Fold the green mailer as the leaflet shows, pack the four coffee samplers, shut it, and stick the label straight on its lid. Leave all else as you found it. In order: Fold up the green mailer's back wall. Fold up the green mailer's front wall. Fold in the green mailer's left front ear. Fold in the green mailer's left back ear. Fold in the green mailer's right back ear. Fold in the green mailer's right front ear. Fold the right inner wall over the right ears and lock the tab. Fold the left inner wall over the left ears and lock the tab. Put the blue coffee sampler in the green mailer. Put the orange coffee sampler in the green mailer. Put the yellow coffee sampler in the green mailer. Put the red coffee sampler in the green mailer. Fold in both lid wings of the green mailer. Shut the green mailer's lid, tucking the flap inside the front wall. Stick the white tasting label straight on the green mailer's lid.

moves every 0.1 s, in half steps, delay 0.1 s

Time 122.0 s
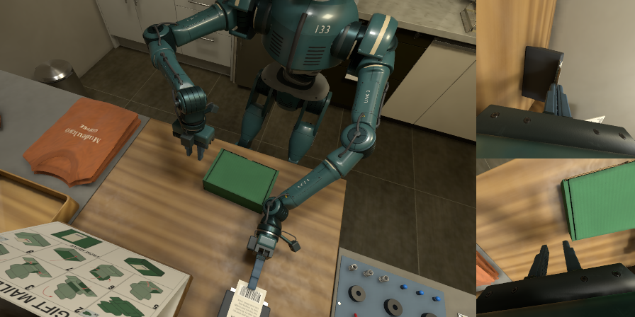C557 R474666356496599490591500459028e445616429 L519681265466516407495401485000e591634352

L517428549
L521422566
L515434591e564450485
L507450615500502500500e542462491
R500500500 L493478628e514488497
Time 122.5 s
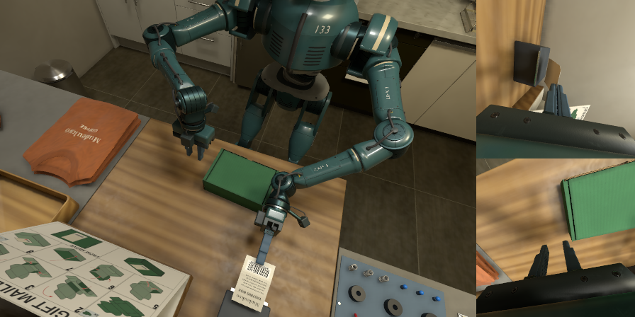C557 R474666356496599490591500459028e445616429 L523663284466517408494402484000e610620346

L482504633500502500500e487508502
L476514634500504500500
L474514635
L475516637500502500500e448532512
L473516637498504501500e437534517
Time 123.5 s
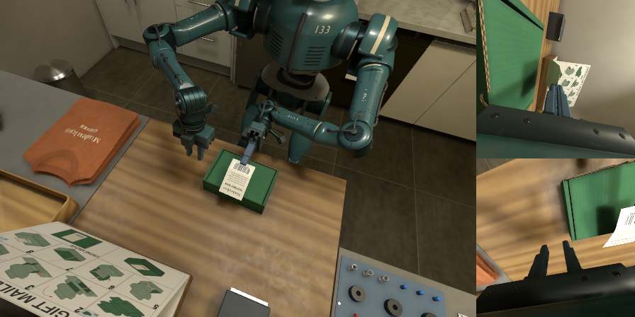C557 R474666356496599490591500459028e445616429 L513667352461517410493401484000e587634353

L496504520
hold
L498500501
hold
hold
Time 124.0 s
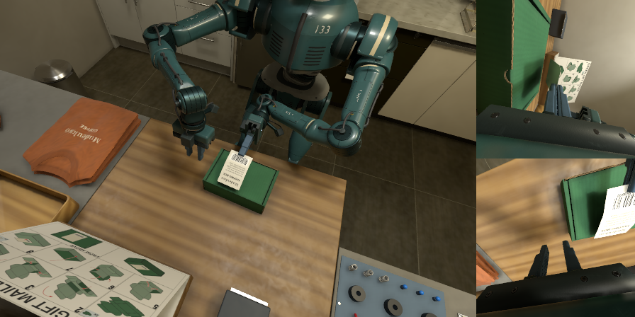C557 R474666356496599490591500459028e445616429 L512667359460517410493401484000e583637356

hold
hold
hold
L502498499
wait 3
L501518502
L503536505
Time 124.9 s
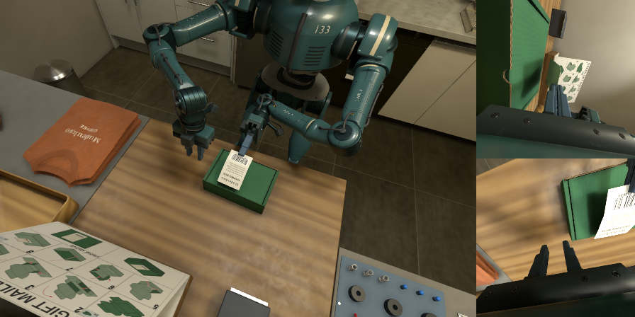C557 R474666356496599490591500459028e445616429 L512667358460517410493401484000e584636356

L502538508
R505502497 L502530508
R534510479 L503528507
R568518458 L503526507
R591524445 L503522505
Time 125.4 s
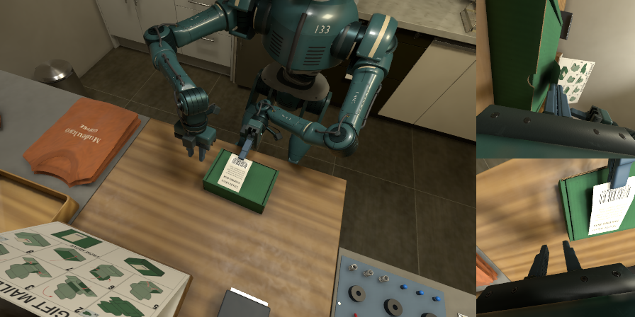C557 R477667355496599490591500459028e447617427 L513676360460517410493401484000e583642358

R598528441500498500500 L502518504
R586534447e569510440 L502512504e495502503
R563538461
R534546479
R513550494
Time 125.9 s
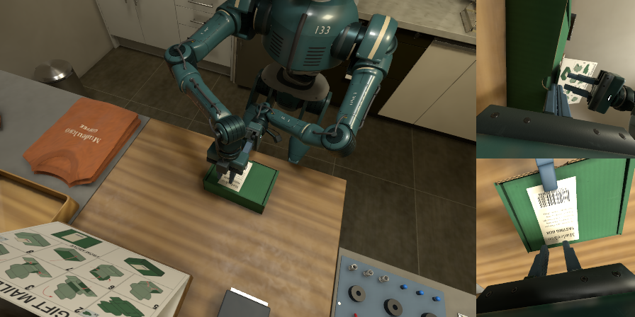C557 R501677340496599491592500460028e466622409 L513680361460517410493402484000e583644359

R502532499
R498510501
hold
hold
L500498500500500500511
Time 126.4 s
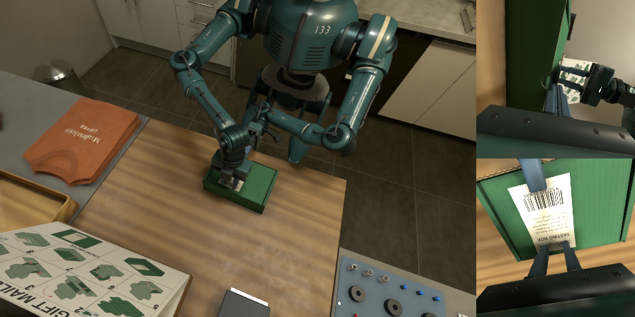C557 R502682339496599490592500460028e467624409 L513680361460517410493401484000e583643359

L501494502
L509494518
L518500538504500498500
L520522550514500493500
R499508503 L516542537523498489500
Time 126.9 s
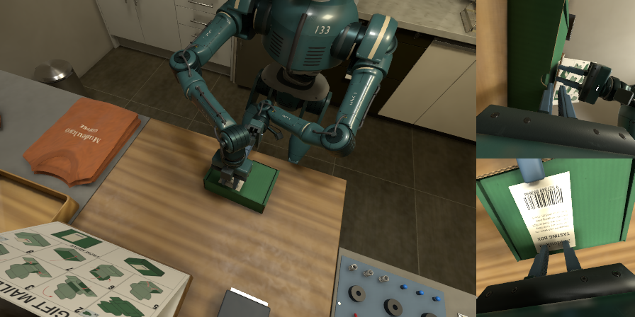C557 R502682340496599491592500460028e467624409 L516679367460519410493402482010e583646361

R509508527 L506548517527500487500
R519510553 L500552500526502485500
R526510567 L499550494521502488500
R527510569e475506521 L499548494
R526512567e476504520
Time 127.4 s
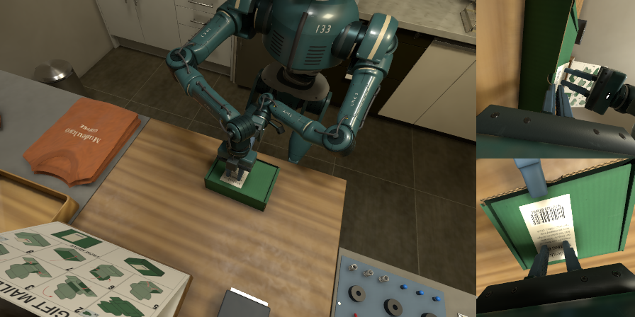C557 R507682349495599489592500460028e462626413 L516681369462531413489405471004e584647361

R525510561e482506518
R515510540
hold
hold
hold
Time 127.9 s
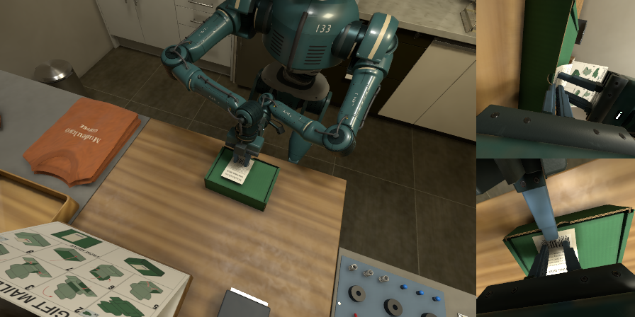C557 R512682361495599489592500460028e458626417 L516681368462531413489405471004e584646361

hold
hold
hold
hold
hold
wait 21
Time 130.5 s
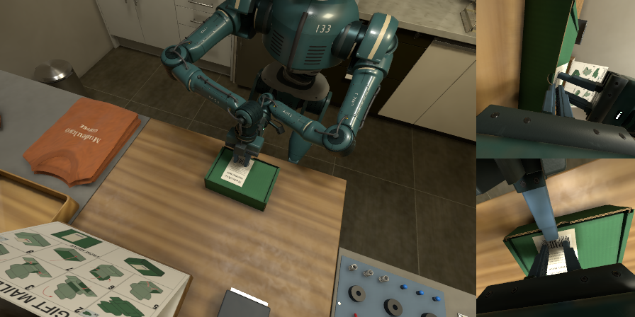C557 R512682361495599489592500460028e458626417 L516681368462531413489405471005e584646361

hold
hold
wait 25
L500524500
R497506499502500499512 L506504504
R497496499 L536496505
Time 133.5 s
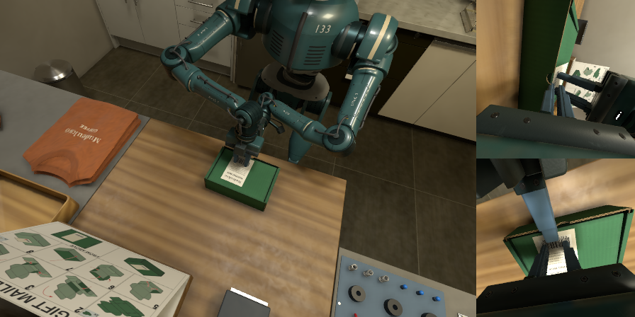C557 R512682361496599490592500460028e458626417 L516681368463533413487406469009e584646360

R495484504 L574492502503502496500e565510482
R504482513 L600492478498502501500e599506474
R509496522 L612496457496500502500e626496472
R506510517 L613498445495498503500e653498486
R503518507 L613498441e673498507
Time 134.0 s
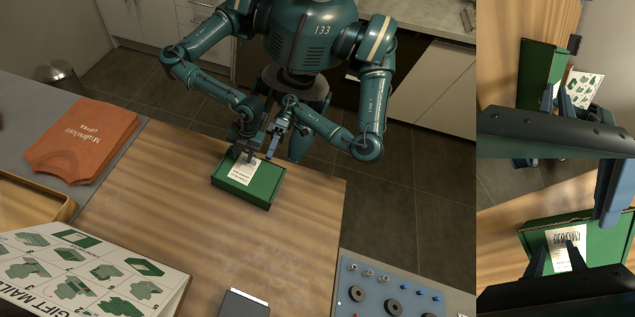C557 R513680365496599490592500460040e457625417 L539678363462533414487406469011e604646355

R501518502 L608498434496500500500e666470513
R500514500 L599500430e645440514
L583502437e613436518
L564502449e584448522
L535502472
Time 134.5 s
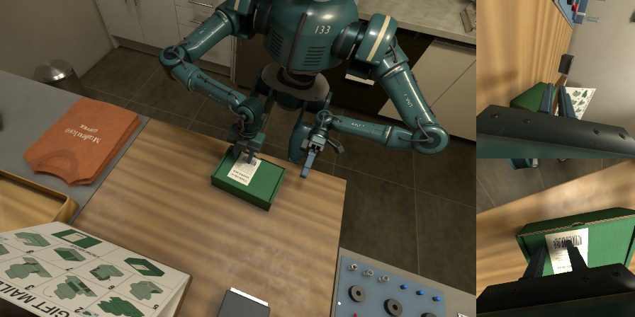C557 R513682365496599490592500460040e457627418 L566677346461531413487405472011e646636358

L511502490
hold
hold
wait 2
L500504500
L499504498
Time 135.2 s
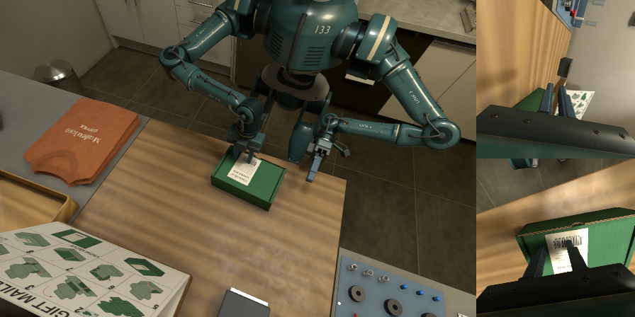C557 R513682365496599490592500460040e457627418 L568677343462531413487405472011e652632360

hold
hold
hold
R499496498501504502500
R502484499501508502500
R512480503
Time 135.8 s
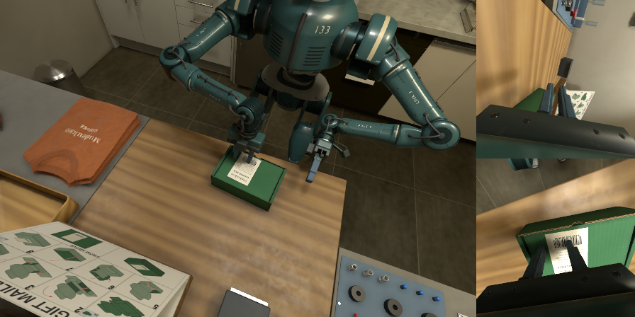C557 R513681365495599491590500457040e458626417 L568678343462531413487405472011e651633360

R525486506
R527498505
R521506503
R510516502
R503520501
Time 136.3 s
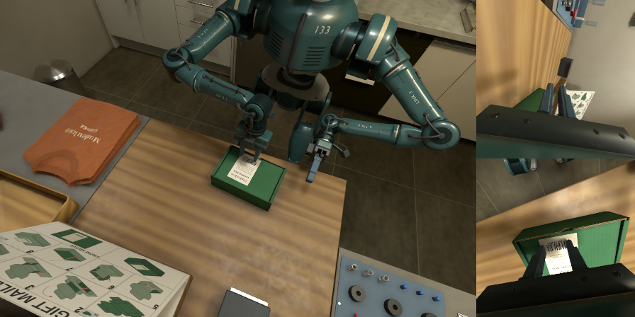C557 R519680366495599491590500457040e460626415 L568678343462531413487405472011e651633360

R500518500
R500512500
R500508500
L500502500
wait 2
R481470502
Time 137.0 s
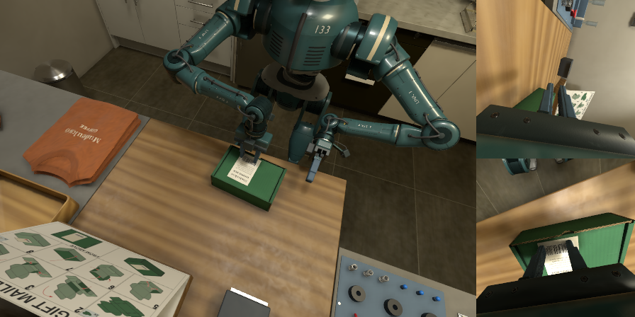C557 R519682366495599490590500457040e461628415 L568678343462531413487405472011e651633360

R454436507e464462522
R413438513e442458546
R380460518
R363470520
R367470518
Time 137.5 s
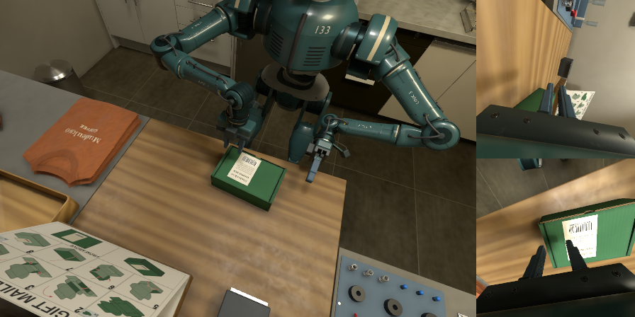C557 R497670370495599490590500457040e445620430 L568678343462531413487405472011e651633360

R386474517
R409480513
R448488507
hold
hold
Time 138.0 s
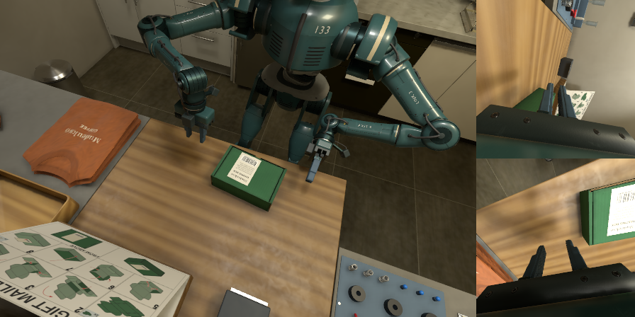C557 R473664373496599490590500457040e438617443 L568678343462531413487405472011e651633360

hold
R500502500
hold
hold
R500502500
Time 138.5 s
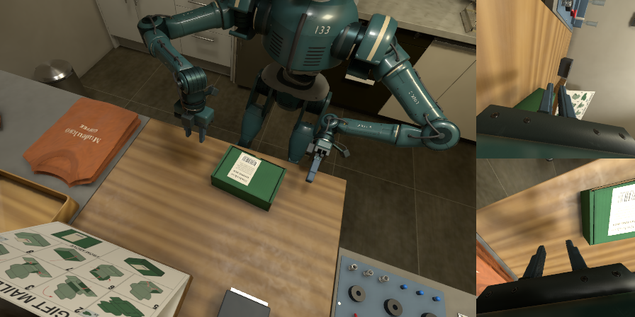C557 R473665373495599491590500457040e438617443 L568678343462531413487405472011e651633360

hold
hold
hold
hold
hold
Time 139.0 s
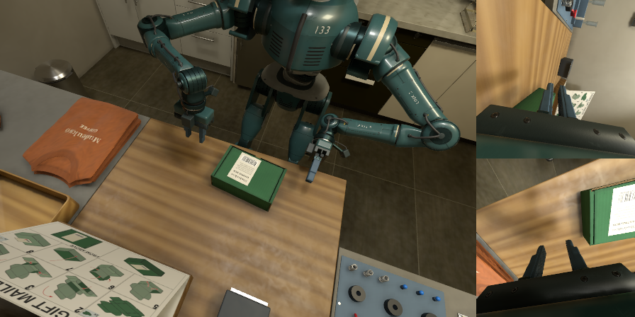C557 R473665373495599491590500457040e438617443 L568678343462531413487405472011e651633360

done
